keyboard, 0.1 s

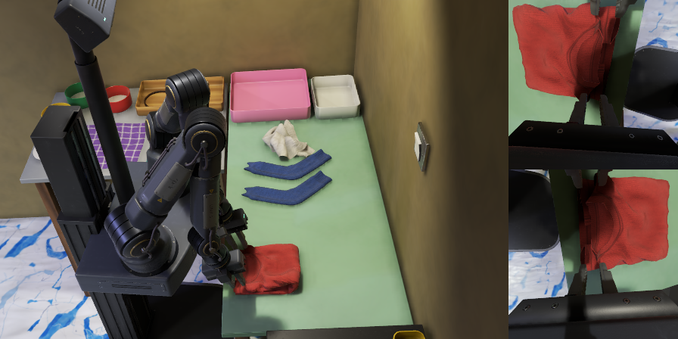R -126 1320 951, 30 95 8, 95 -30 2, 21. L -121 1321 1087, 30 95 -7, -95 30 -2, 21. Base. Camera 1368, -4 68 73, 100 6 0

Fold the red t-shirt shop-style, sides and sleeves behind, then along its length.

R> d1 r8 s1 e2 j2 z5 L> r8 w2 k1 q2 j2 z7
